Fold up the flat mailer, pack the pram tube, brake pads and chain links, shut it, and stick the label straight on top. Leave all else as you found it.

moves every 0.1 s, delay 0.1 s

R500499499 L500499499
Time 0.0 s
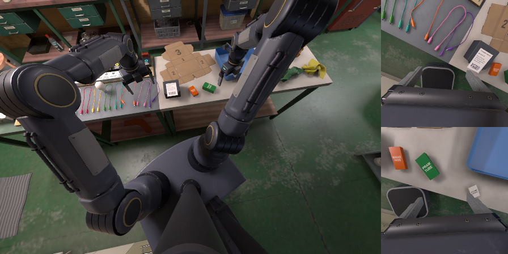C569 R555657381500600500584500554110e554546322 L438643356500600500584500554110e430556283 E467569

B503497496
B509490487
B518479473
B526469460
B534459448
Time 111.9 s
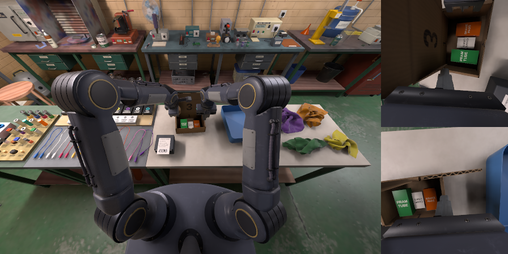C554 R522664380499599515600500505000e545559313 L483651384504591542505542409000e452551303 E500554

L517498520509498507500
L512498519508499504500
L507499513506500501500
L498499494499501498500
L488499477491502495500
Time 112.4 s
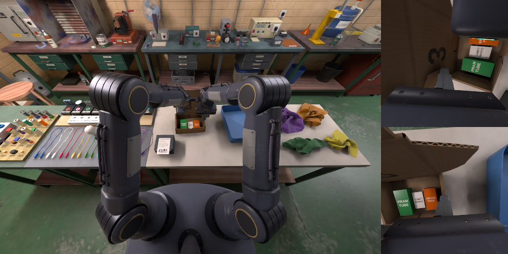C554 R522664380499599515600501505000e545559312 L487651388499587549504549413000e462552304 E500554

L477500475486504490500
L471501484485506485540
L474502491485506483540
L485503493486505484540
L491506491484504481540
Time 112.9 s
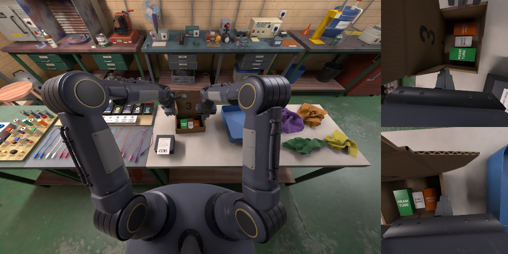C554 R522663380499599515600500505000e546559312 L477652381523593527505527404015e434555306 E500554

L493509489482504478540
L498515489483503480527
L504520490486502485500
L506523493492501493500
L503523496
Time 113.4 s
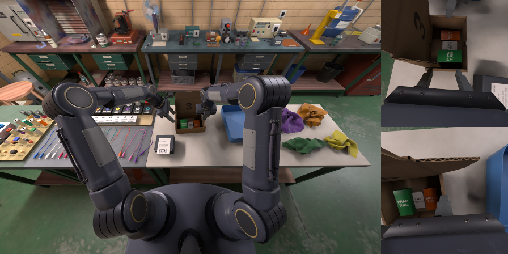C554 R522663380499599515600500505000e546559312 L476661377550587502504500400056e420569314 E500554

L501522497500500500500
L498520496
L497516496
L498516496
hold
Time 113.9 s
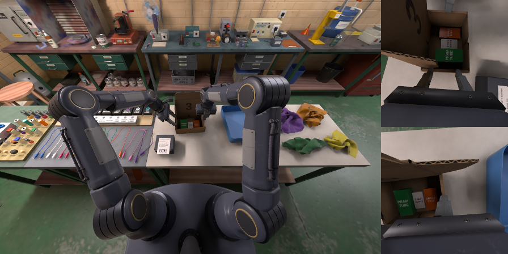C554 R522664380499599515600500505000e545559313 L476664377552586505505502400056e418571316 E500554

hold
R504502498
R507491500498500500500
R516481510498499503500
R522473522498498508500
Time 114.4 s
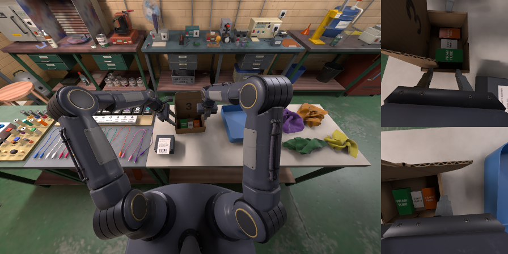C554 R526659382496599513600503506000e548558312 L476664377552585505505502400056e418571315 E500554

R528475530498498511500
R527480533497497512500
R515486538497497512500
R501491539497497512500
R488495524498498508500
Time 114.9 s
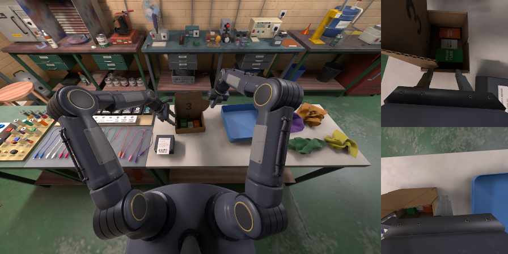C554 R534651398477597507597522509000e560569321 L476664377552585504505502400056e418571315 E500554

R484497507499499504500
R489498492500500502500
R499499485501500502500
R503500482502500503500
R502500481502500504500
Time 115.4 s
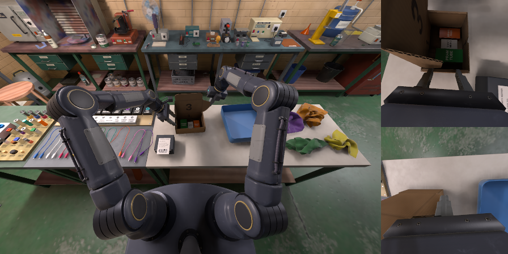C554 R531651396471596507595528510000e562568320 L476664377552585504505502400056e418571315 E500554

R500500480501499505500
R498500480502499504500
R495500480505500501500
R491499481508501497500
R486499484511501493500
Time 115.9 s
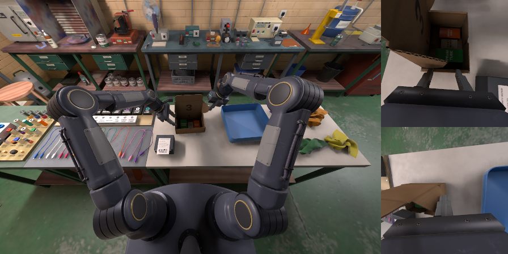C554 R528651386469594517595529513000e566559311 L476664377552586504504502400056e418571315 E500554

R481500487513502491500
R476500491514503490500
R474500495513503489500
R474500503512504489500
R475500509512505489500
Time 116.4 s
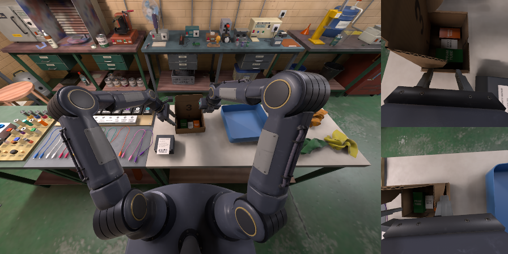C554 R518651384486592537599510512000e551551304 L476664377552586504504502400056e418571315 E500554

R478500514511504491500
R481500517510503494500
R486500517508501497500
R490500515507500499500
R495500509
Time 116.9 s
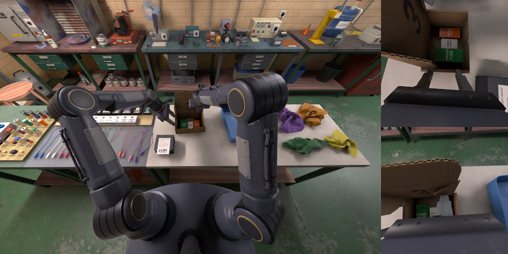C554 R511651391496586551600500508000e534553303 L476664377552586504504502400056e418571315 E500554

hold
R499499501
hold
R500497500
R499487496
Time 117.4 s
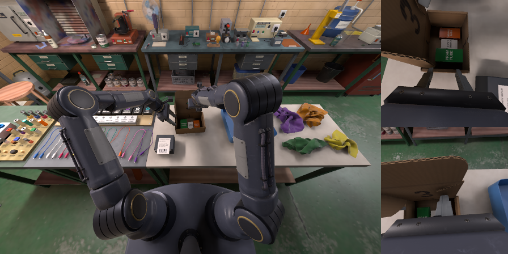C554 R510650392496585553600500508000e533553303 L476664377552585504504502400056e418571315 E500554

R497474492500500500540
R495459489499498499540
R494452490498495498540
R491450494495487494540
R490452500491480491540
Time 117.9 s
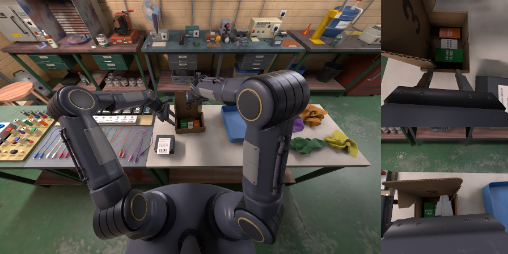C554 R507631388495587550599496517009e539546295 L476664377552585504504502400056e418571315 E500554

R490455505489476489540
R491462510489476489540
R491475520490476489540
R492490531490478489540
R494499533492481491540
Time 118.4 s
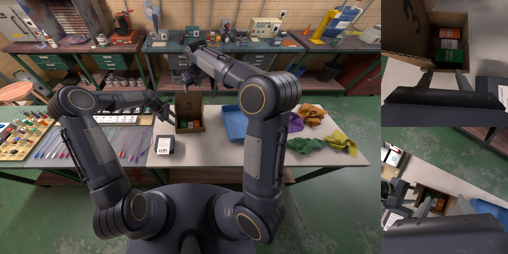C554 R503614396496595530581485556081e539556308 L476664377552585504504502400056e418571315 E500554

R495501527494485493527
R498500515497492496500
R499500506499497499500
hold
hold
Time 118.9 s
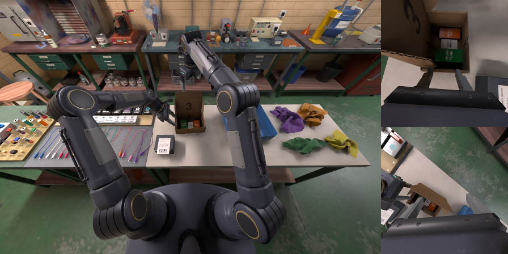C554 R501615403498597524571485568108e533567318 L476664377552585504504502400056e418571315 E500554

hold
hold
hold
R500500501
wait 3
R500506501
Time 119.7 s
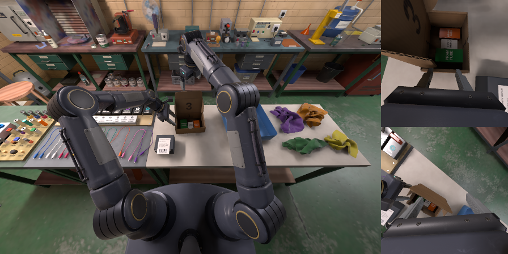C554 R501615404498597524572484568108e533568318 L476664377552585504504502400056e418571315 E500554

R500512502
R500514502
R501509499
R501505491501501500500
R502504484502501499500
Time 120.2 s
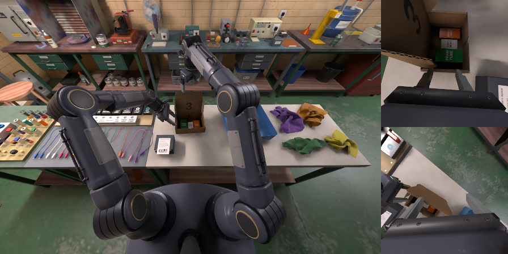C554 R501619403497597525572485568107e534566317 L476664377552585504504502400056e418571315 E500554

R502505478503500499500
R502508476504500500500
R502514472504500500500
R503520471
R502528474497500498500
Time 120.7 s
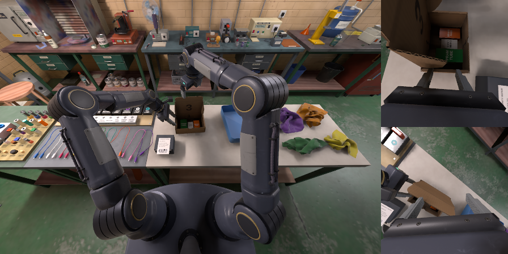C554 R502621391496595530572482567107e541553306 L476664377552586504504502400056e418571316 E500554

R502533480493500497485
R501532487489500497500
R501529489488500498500
R501524488491500498500
R502520486
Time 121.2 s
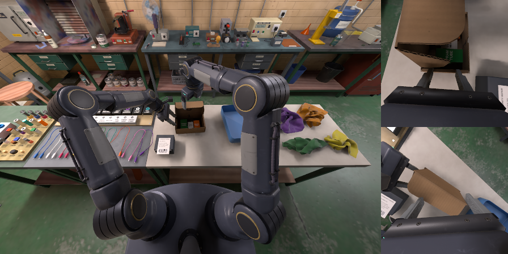C554 R502635383498599514572492569093e540556309 L476664377552585504504502400056e418571315 E500554

R504516485502500499500
R504519483506500500500
R504525482509500500500
R504532481512500501500
R503538484513500501500
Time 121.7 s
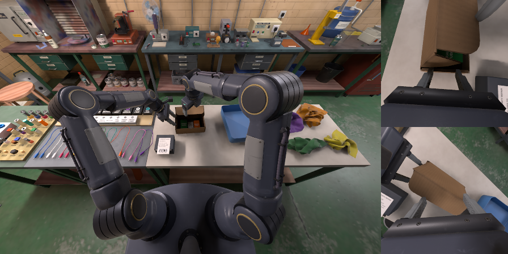C554 R503640375499596528572481567092e541549300 L476664377552585504505502400055e418571316 E500554

R503542489513500502500
R500539494512499503500
R498531495511499504500
R496526495510498503500
R495521497507498502500
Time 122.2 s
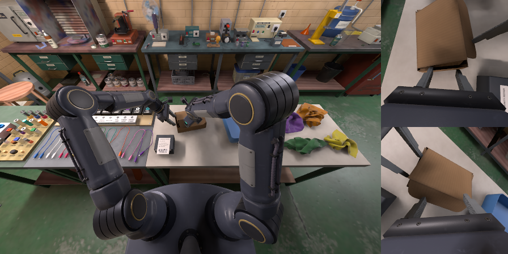C554 R505657369499588548573468561093e529548294 L476665377551586507505504400057e418571315 E500554

R495514495500498502500
R498509492493500501500
R499506492488500500500
R499506493486500500500
R500508496485500500500
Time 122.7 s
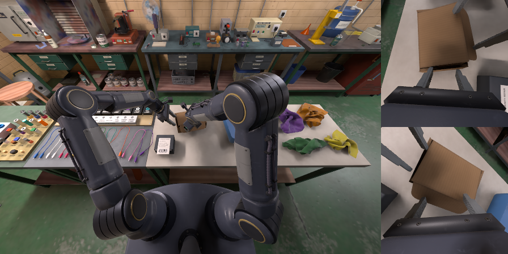C554 R504662366498594535572477566092e534550299 L476665377551586507505505400056e418571315 E500554

R500509498485500500500
R500510499488500500500
R500509500491500500500
R500507500
hold
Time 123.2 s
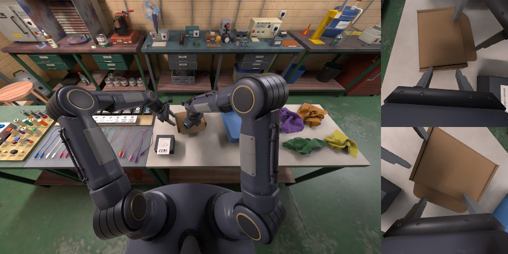C554 R504664366500598520572486568092e538555307 L476665377551586507505505400057e418571315 E500554

hold
hold
L500512495494500502531
L500503496
L500494497
L502489498496497505500
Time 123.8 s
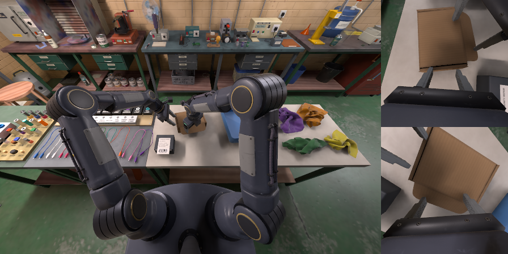C554 R504664365500598520572486568092e538555306 L476664377551586505505503400057e419570315 E500554

L503487500497493508500
L504491500498490510500
L503496500498489510500
L503498499499491509500
L502499499499494506500
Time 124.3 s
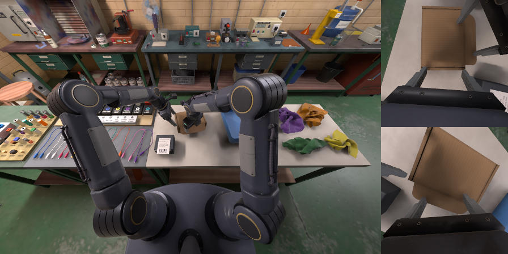C554 R504664365500598520572486568092e538555306 L477660377536593507520500402088e428563313 E500554

L501500500500497503500
hold
hold
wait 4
L501501499
hold
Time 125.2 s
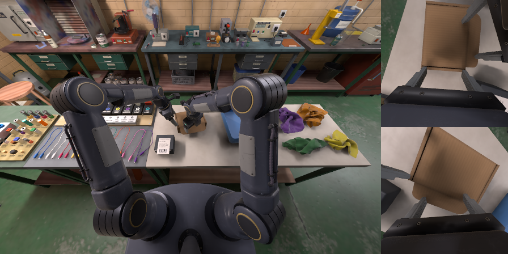C554 R504665365500598520572486568092e538555306 L477660377533594508523501403088e430562312 E500554

hold
hold
L500508499
L499516499499499500500
L499521496
R500504499499499502516 L499520495
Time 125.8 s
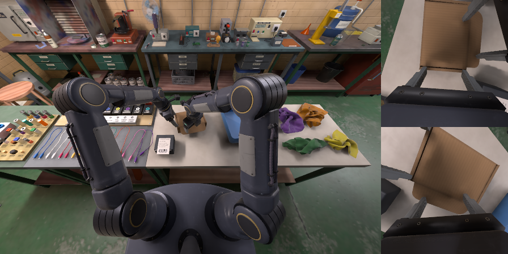C554 R504665365500598520572486568092e538555306 L477664377534594508523500403088e430564314 E500554

R500498500503498502500 L498520495
R500488500508497503500 L498520495499500502500
R500476501514496504500
R500467500517495504500
R499465500519494503500
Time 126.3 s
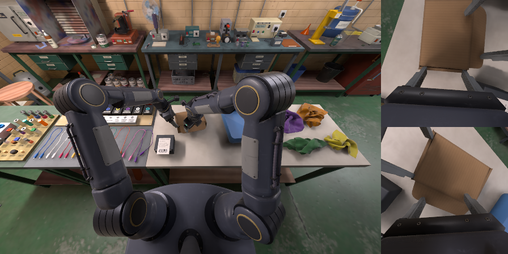C554 R504659366495594534569479569108e539548298 L477664377536593509523500403088e429564314 E500554

R499463501519494503500
R499461501518494503500
R499461502517495503500
R499466502514496502500
R499475502510498501500
